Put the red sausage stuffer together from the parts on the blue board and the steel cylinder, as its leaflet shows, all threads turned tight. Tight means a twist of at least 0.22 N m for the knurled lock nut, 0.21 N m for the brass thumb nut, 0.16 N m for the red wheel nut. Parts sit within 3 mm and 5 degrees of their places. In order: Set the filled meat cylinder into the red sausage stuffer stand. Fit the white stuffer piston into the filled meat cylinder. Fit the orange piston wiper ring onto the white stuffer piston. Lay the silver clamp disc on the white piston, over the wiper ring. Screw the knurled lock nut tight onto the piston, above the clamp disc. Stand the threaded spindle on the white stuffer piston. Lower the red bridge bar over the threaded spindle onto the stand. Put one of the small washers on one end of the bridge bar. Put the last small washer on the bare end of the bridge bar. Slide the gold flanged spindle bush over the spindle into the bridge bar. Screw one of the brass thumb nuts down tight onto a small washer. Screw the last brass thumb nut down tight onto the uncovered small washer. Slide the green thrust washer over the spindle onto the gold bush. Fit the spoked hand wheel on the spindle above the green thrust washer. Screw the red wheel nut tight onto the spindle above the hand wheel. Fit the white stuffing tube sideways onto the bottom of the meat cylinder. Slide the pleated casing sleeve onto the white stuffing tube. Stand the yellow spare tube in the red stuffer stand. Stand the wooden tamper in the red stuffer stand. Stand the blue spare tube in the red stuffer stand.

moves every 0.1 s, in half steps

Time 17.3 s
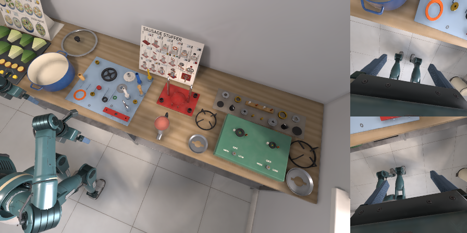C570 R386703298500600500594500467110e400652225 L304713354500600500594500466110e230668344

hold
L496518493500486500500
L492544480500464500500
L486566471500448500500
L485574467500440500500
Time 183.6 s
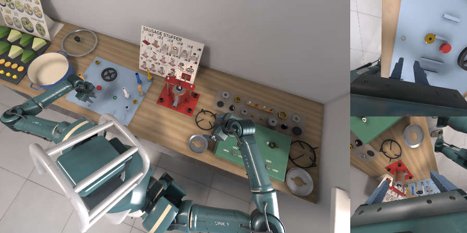C570 R546692309473591532439510421110e570648218 L369753372500600500538500593028e330679312

L415538487e491506456
L448524492500500500500
L482508498
hold
hold
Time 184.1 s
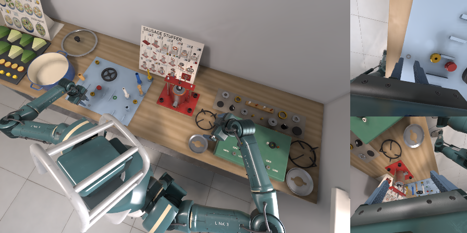C570 R546692309473591532439510421110e570648218 L357758371500600500538500593028e329680306

hold
L500500500
L500508500
L501526499
L501538499501500501500
L501542499
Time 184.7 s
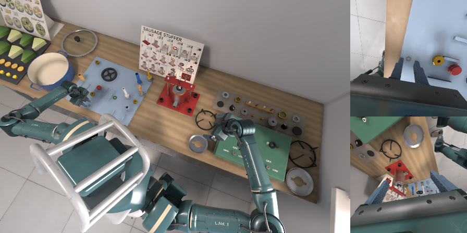C570 R546692309473591532439510421110e570648218 L358764370499600500538500593028e329679307

L501536499
L500528500e503508509
L500518500
L500508500
hold
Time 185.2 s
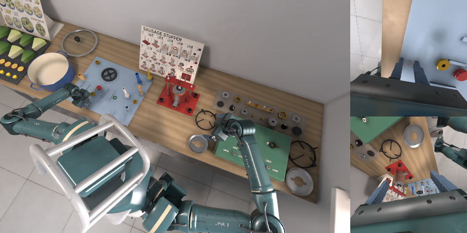C570 R546692309473591532439510421110e570648218 L358769370499600501538500593028e330680310

L500506500500500500472
hold
hold
hold
hold
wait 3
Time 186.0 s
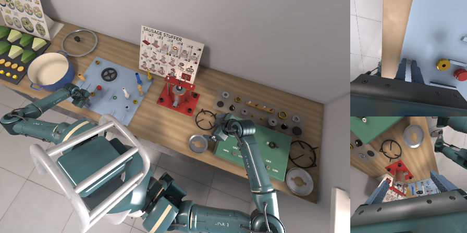C570 R546692309473591532439510421110e570648218 L358769370499600500538500593014e330680309

L500488500
L500472500
L500474500
L500486500
hold
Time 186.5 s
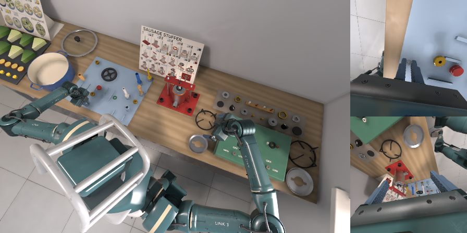C570 R546692309473591532439510421110e570648218 L358764370499600501538500593014e329679308

hold
hold
hold
B501495500
B503487500
B505479500
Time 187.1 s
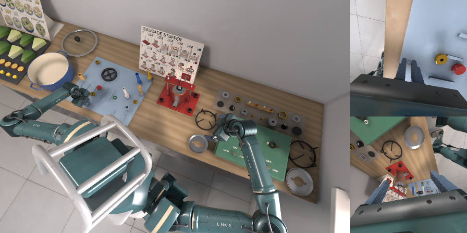C570 R548692308473591532439510421110e572648217 L360765369500600500538500593014e331679307

B506477500
B505481500
B503490500
hold
hold
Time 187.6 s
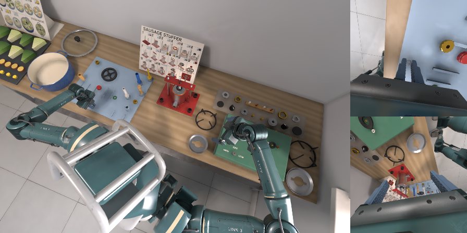C570 R555692306473591532439510421110e579648214 L367764366499600501538500593014e339679304

hold
hold
hold
hold
L532484502
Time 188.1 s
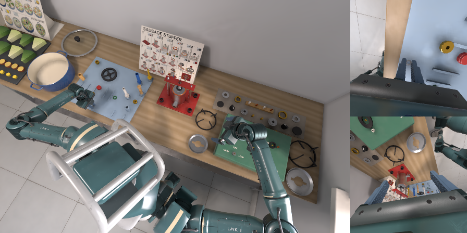C570 R555692306473591532439510421110e579648214 L367764367499600501538500593014e338679304

L565468504
L583458506
L590454507e512500544
L596452507e516504551
L599450507e520502558
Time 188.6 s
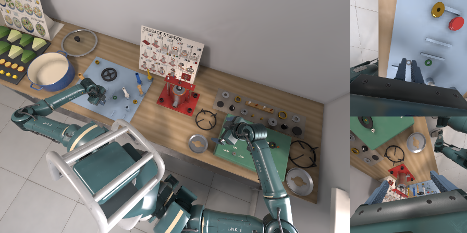C570 R555692306473591532439510421110e579648214 L391752368499600501538500593014e341679313

L600450506
L600450506
L602450508
L602450508
L600450506
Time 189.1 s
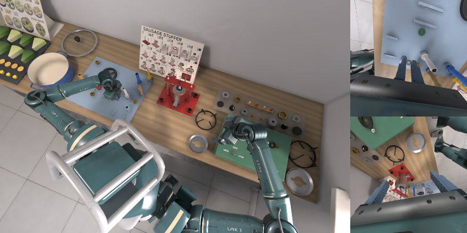C570 R555692306473591532439510421110e579648214 L418739370499600500538500593014e351676333

L599452507
L602450508
L600450506
L600450506e578464561
L602450508
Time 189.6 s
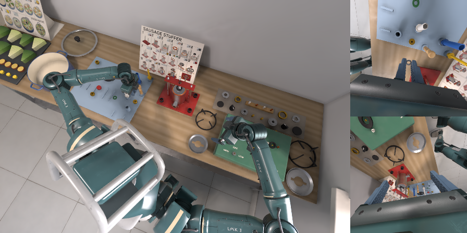C570 R555692306473591532439510421110e579648214 L442727372499600500537500593014e370669352

L600450509
L600450506
L600450506
L600450506
L602450508
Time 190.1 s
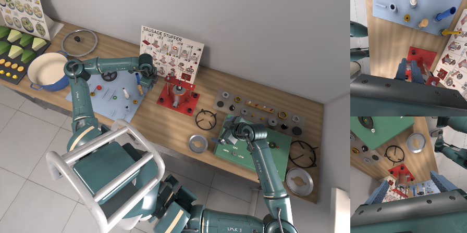C570 R555692306473591532439510421110e579648214 L472712374499600500537500593014e395660363

L599450507e596468510
L600450506e599466502
L600450506e601468495
L600452506
L602454508
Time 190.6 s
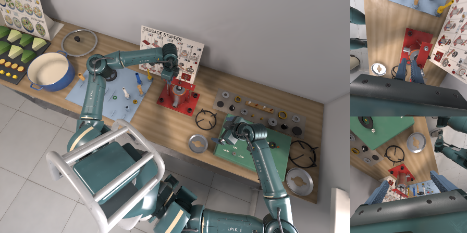C570 R555692306473591532439510421110e579648214 L499699376499600500537500593014e423652363

L605460508
L605472508499500499500
L602500508
L593530507
L562558507
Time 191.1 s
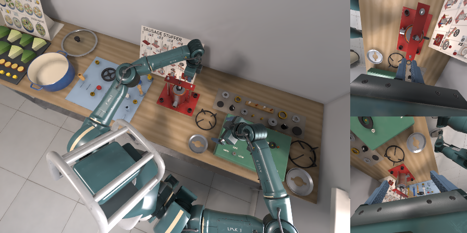C570 R555692306473591532439510421110e579648214 L525698377499600499537501593014e453653352

L527570505
L507550504
L500518503
hold
hold
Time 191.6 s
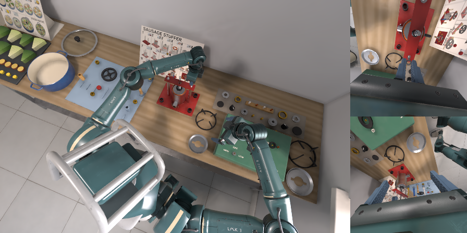C570 R555692306473591532439510421110e579648214 L526706378500600500537500593014e457658352

L501516501501500499500
L504532501503500500500
L503532500
L501520499
L499512501
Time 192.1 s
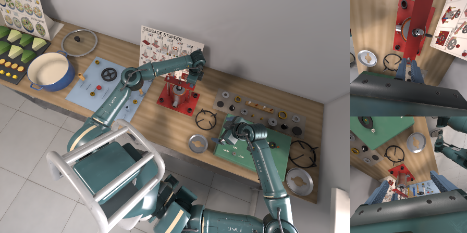C570 R555692306473591532439510421110e579648214 L527712378500600501537499593014e456660353

L497508503
L497506503
L497504500
L499506501
L500506500
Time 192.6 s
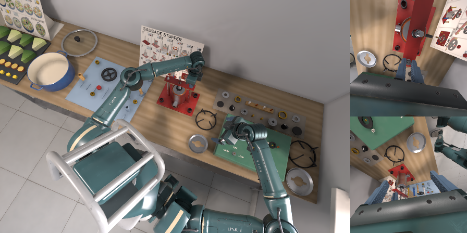C570 R555692306473591532439510421110e579648214 L527714378500600501537499593014e456661353

hold
hold
hold
L500508500
L500516500
L500518500
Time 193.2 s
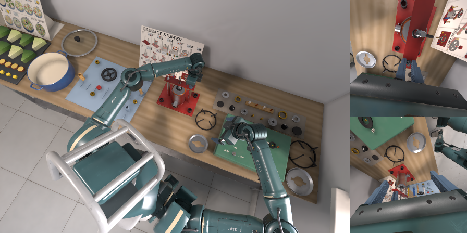C570 R555692306473591532439510421110e579648214 L527716378500600501537499593014e456662353

L501514501
hold
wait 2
L500504500
L500502500500500500511
L500500500
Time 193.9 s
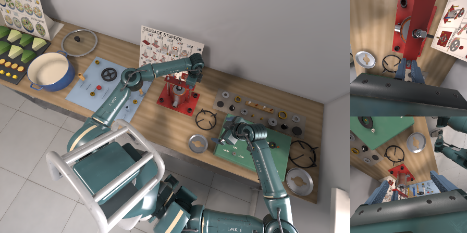C570 R555692306473591532439510421110e579648214 L527716378500600501537499593020e456662354

hold
hold
L501498501
L500484500
L501466499
L500446500
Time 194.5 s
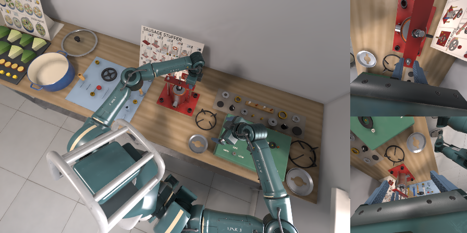C570 R555692306473591532439510421110e579648214 L527714378500600501537499593025e456661353

L500432500
L501428499
L501432499
L500460500
L500486500
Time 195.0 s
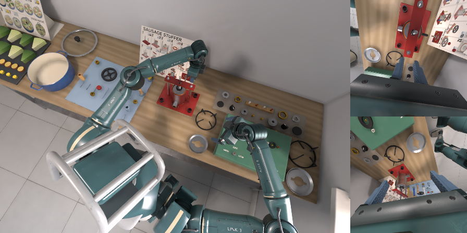C570 R555692306473591532439510421110e579648214 L527697378500600501537499593025e458654350

hold
hold
hold
B499502500
B499505500
B498508500
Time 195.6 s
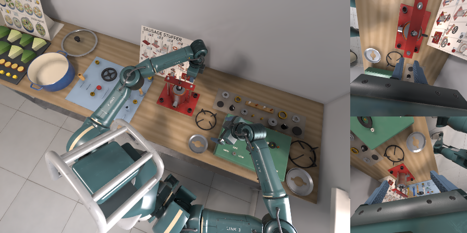C570 R554692306473591532439510421110e578648214 L526697379500600501537499593025e458654350

B497511500
B496514500
B495517500
B495520500
B494523500
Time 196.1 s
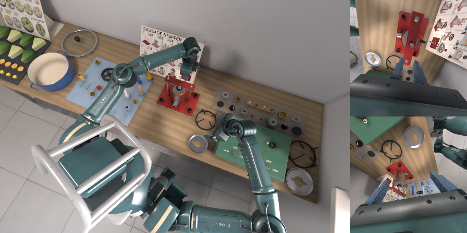C570 R545692309473591532439510421110e571648217 L517697382500600501537499593025e450654353

B493526500
B492528499
B492530499
B491532500
B490533500
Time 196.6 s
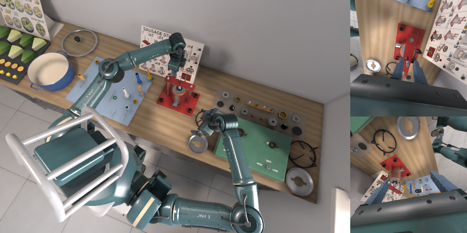C570 R532692315473591532439510421110e556648223 L504697387500600501538499593025e435654359

B490535500
B490537500
B490539500
B489539499
B489540499
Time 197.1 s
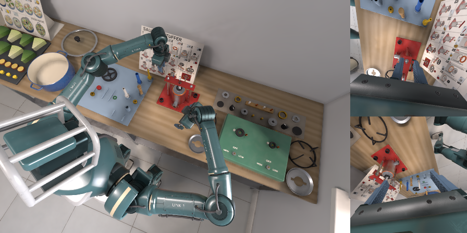C570 R511692323473591532439510422110e537648230 L483697396500600501538499593025e416654366

B489540500
B489540500
B489540500
B489540500
B489539500
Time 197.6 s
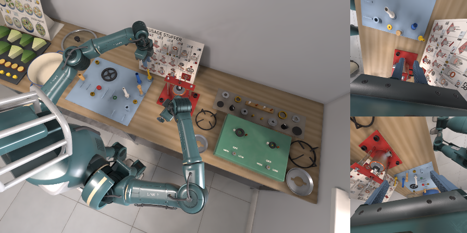C570 R490692331473591532439510422110e516648238 L462697404500600501538499593025e396654374

B489538499
B490537499
B491536500
L500500500 B491534500
B491532500
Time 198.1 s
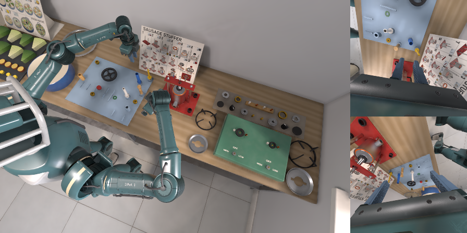C570 R473692338473591532439510422110e497648246 L446697410500600501538499593025e377654382

B491530500
B492527500
B493525500
B494522500
B495520500
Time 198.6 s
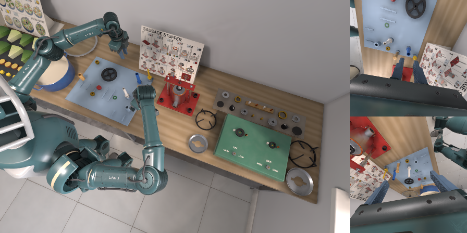C570 R460692343473591532439510422110e483648251 L432697416500600501538499593025e363654387

B496517499
B496514499
B497510500
B498507500
hold
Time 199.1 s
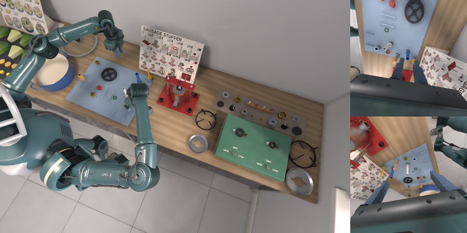C570 R453692345473591532438510422110e477648253 L425697418500600501538499593025e357654390

hold
hold
hold
hold
L476522515
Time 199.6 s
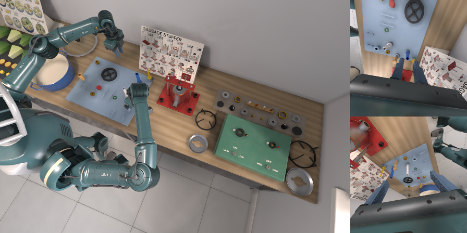C570 R453692345473591532438510422110e477648253 L425697418500600501538499592025e357654390

L451544530
L433558543
L429562541500500500517
L429562541
L429564541
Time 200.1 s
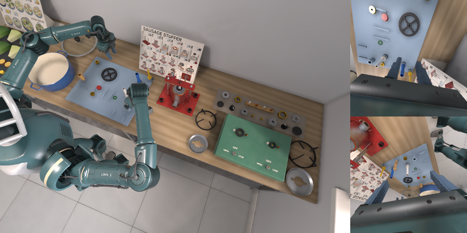C570 R453692345473591533438510422110e477648253 L407713429500600501538499593042e339660401

L430562543
L428564544
L428562544499500499500
L429564541
L429564541
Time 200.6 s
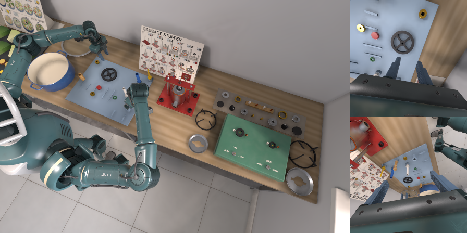C570 R453692345473591533438510422110e477648253 L388730440500600500538500592042e322668406

L430562543
L428562544
L428564544
L428564544
L431562541
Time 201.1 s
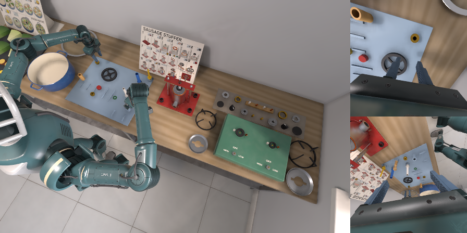C570 R453692345473591533438510422110e477648253 L371745450500600500538500592042e311676407

L436556537
L446548533
L469526519500500500500
hold
L500500500
hold
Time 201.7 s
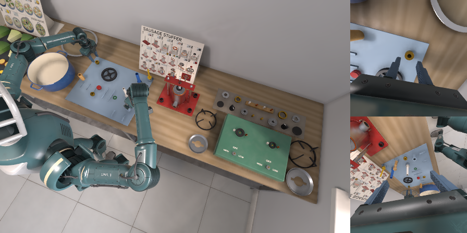C570 R453692345473591533438510422110e477648253 L359755457500600500538500592042e307680407

L500504500
L499518501
L497534503500498500500
L499542504
L499542501
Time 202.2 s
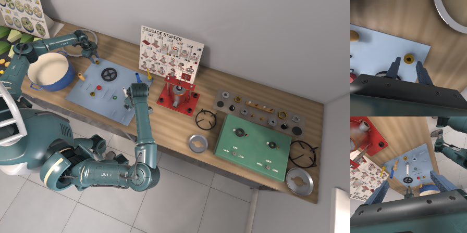C570 R453692345473591532438510422110e477648253 L359761457500600500537500593042e309683406

L500534500e510510499
L500524500
L501512501
hold
L500500500
